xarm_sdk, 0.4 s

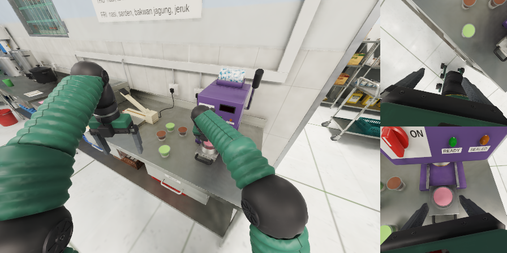R 622 -118 160, 43 -24 -87, -36 -93 9, 92. L 451 232 277, 0 0 -100, 0 -100 0, 110. Base. Head -2 37. Camera 121 -2 627, 80 -3 -60, -3 -100 0
right.set_servo_cartesian([621.8, -117.5, 160.1, 174.3, -28.9, -18.1])
right.set_gripper_position(708)
left.set_servo_cartesian([451.2, 232.5, 277.2, 180.0, 0.1, 0.0])
left.set_gripper_position(850)
base.move(0.0, 0.0, 0.0)
head.move(-1.8, 36.6)

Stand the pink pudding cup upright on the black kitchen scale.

right.set_servo_cartesian([630.7, -122.6, 161.5, 179.7, -29.8, -29.4])
left.set_servo_cartesian([450.8, 232.5, 277.3, 180.0, 0.1, 0.0])
base.move(0.0, 0.3, 0.0)
